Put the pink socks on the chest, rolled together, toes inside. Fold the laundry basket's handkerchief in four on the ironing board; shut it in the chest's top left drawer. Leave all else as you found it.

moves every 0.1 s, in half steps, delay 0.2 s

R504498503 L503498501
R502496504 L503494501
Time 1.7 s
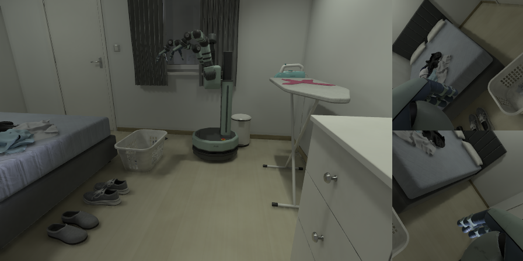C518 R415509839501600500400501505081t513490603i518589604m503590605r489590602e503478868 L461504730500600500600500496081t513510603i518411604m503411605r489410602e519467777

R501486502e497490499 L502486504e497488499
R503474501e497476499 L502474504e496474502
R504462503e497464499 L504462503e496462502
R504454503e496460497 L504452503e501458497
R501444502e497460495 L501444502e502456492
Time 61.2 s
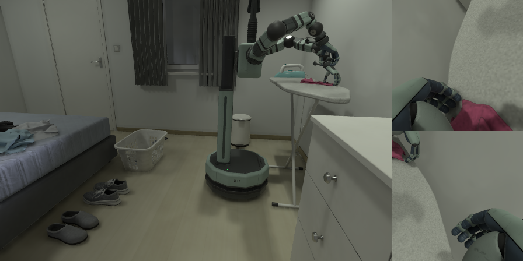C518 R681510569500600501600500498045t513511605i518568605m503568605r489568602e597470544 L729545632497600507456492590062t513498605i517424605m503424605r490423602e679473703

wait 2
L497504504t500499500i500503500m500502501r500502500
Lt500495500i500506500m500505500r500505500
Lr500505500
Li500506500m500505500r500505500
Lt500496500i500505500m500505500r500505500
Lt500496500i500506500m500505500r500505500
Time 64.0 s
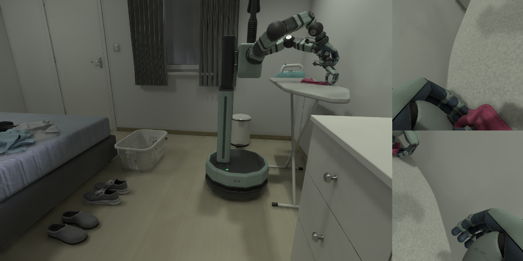C518 R681510569500600501600500498045t513511605i518568605m503568605r489568602e597470544 L729545632496600508456491589012t512479605i517453606m503456606r489457603e679473703

Li500507498m500505499
Lt501493499i500503499m500502499
Lt501486497i500505498m500502498
L499504503t502480495i499507497m501504498
Lt502480494i499508496m501504497
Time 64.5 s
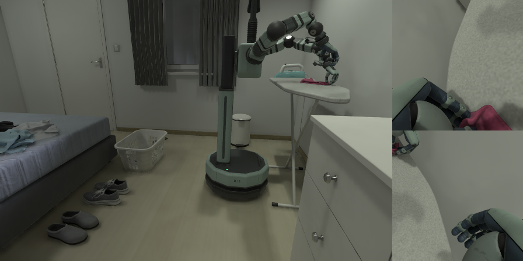C518 R681510569500600501600500498045t513511605i518568605m503568605r489568602e597470544 L729545632496600508456491589003t512477604i518460605m503462605r489462603e679473703

L496504502m501505498
Li499508496
hold
L498504501
hold
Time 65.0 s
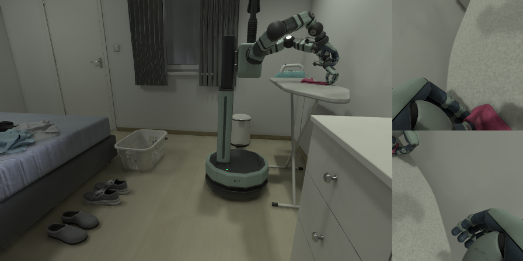C518 R681510569500600501600500498045t513511605i518568605m503568605r489568602e597470544 L729545632496600508456491589000t512474604i515461604m505462605r489462603e679473703

hold
L495488507495500498500
L493474513488500495500
L491456521485502492500
L487440527481502490500
L483436532476502490500
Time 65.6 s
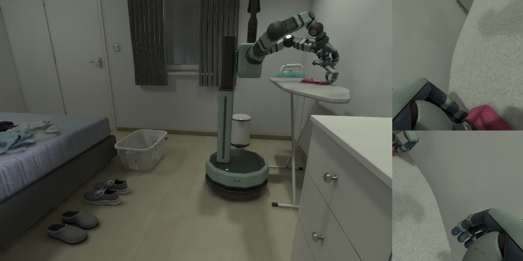C518 R681510568500600501600500498045t513511605i518568605m503568605r489568602e597470544 L729543633498600504456495590000t512473604i515461604m505462605r489462603e679471707

L482442534475502491500
L482456543474502489500
L478466552470502486500
L474478562467502486500
L471488565467502486500
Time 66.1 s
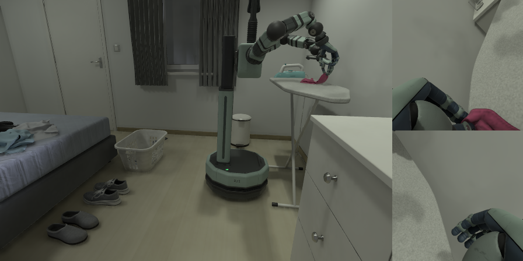C518 R681510569500600501600500498045t513511605i518568605m503568605r489568602e597470544 L725528642509598481459521589000t512473604i515461604m505462605r489462603e676466735

L473504560470502486500e478554595
L477516551474502489500
L481528544476502490500
L483538541479502491500
L484542538482502492500
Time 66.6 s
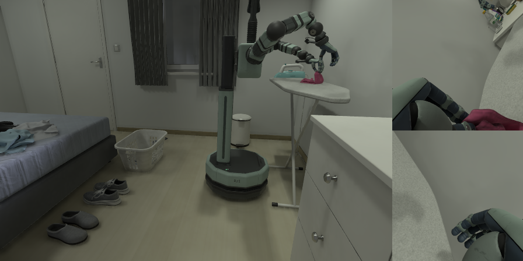C518 R681510569500600501600500498045t513511605i518568605m503568605r489568602e597470544 L719528656520587455465549579000t512473604i515461604m505462606r489462603e670479759

L484542534483502493500
L487534527486502494500
L489524522491500496500
L492512511495500498500
L497504504
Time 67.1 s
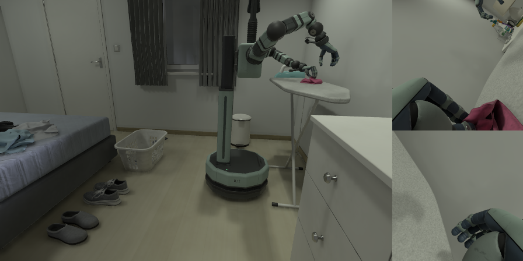C518 R681510569500600501600500498045t513511605i518568605m503568605r489568602e597470544 L715537663524578442470563572000t512473604i515461604m505462606r489462603e666489767

L500500500500500500500
hold
hold
Lt502489497i502503499m499500499r499495500
Lt501499499i502493501m499490500r499488501
Lt500506501i502483502m499483500r499482500
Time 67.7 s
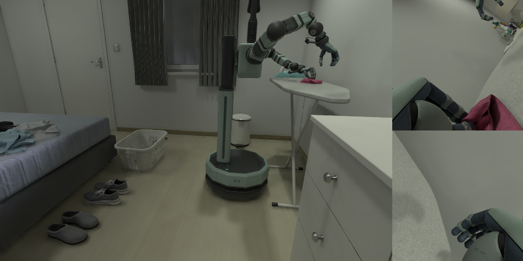C518 R681510569500600500600500498045t513511605i518568605m503568605r489568602e597470544 L715539665525576441470564570000t512473604i515461604m505462606r489462603e665491768

Lt500508501i502482501m500484500r500487500
Lt500508501i501485500m500487500r501492499
Lt500504500i501494499r501494499
Lm500497500r501496500
hold
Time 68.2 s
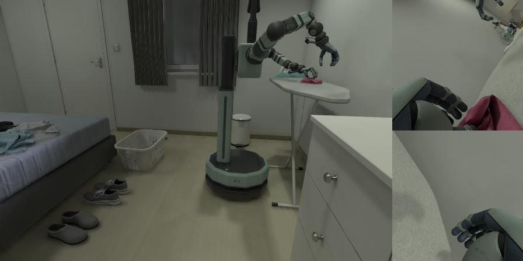C518 R681510569500600500600500498045t513511605i518568605m503568605r489568602e597470544 L715539665525576441470564570023t513479605i518443606m504444605r489445602e666491768

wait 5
L496498500
L494498506503500501500
L493494513507500501500
L490486519511500503500
L487478523514500504500
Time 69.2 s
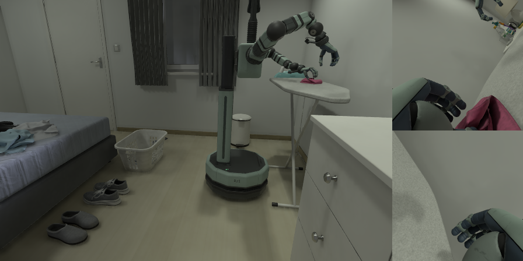C518 R681510569500600501600500498045t513511605i518568605m503568605r489568602e597470544 L714539665524578442470563571026t513480604i518441605m504441605r490441602e665490769

L489466517514500504500
L493458508512500505500t500502500i500498501m500498500r500498500
L501456493515500508500t500505500i500495501m500495500r500495500
L506460481522500511500t500509500i500492500m500491500r500491500
L509466475529500512500t500511500i500490500m500489500r500489500
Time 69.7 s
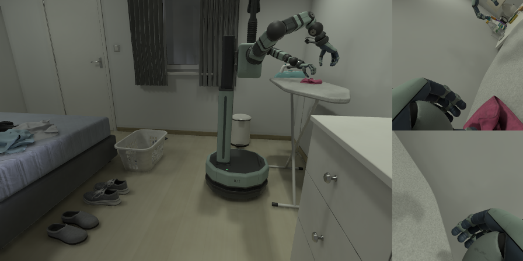C518 R681510569500600500600500498045t513511605i518568605m503568605r489568602e597470544 L712531669521585451467553578028t513481604i518440605m504440605r490440602e661481770

L509470470532502513500t500509500i500491500e526440438
L511472469532500513500
L510474472530500514500
L508478477526500511500
L505484484520500508500
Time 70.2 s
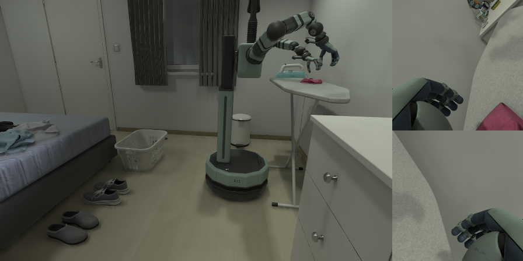C518 R681510569500600500600500498045t513511605i518568605m503568605r489568602e597470544 L715523663510597476462526589051t512492604i518428606m504429605r490428602e667465754

L501490493
L500496500503500501500
hold
hold
L500514496505500502500t500499500i500501500m500501500r500501500
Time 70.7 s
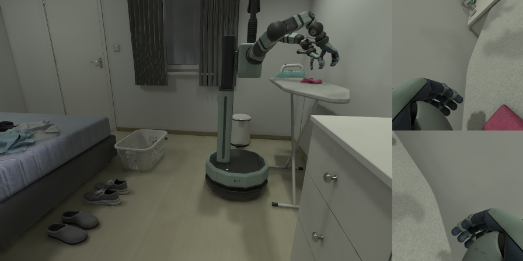C518 R681510569500600501600500498045t513511605i518568605m503568605r489568602e597470544 L716520660505599488461513591052t512493604i518428606m504429605r490428602e668460747

L503532489513498507500
L509548484521496509500
L510558481524496512500
L508560482524498510500
L507558487517498507500
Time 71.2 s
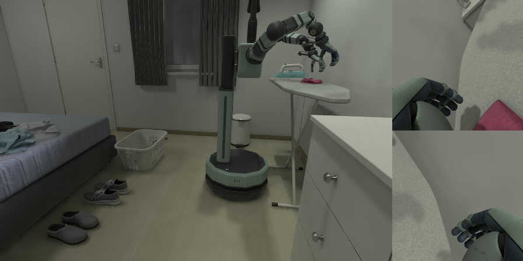C518 R681510569500600500600500498045t513511605i518568605m503568605r489568602e597470544 L718528658500600499459501591051t512492604i518429606m504429605r490429602e672460736

L503550494511498503500
L501544502
L499534503
L498522501e511520499
L498512501
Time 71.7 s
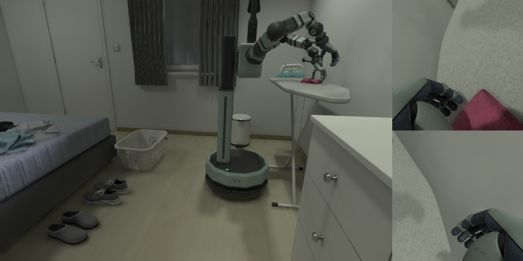C518 R681510569500600501600500498045t513511605i518568605m503568605r489568602e597470544 L719542656495599511458488590050t512492604i518429606m504429605r490429602e676464727

hold
hold
hold
hold
L497502504
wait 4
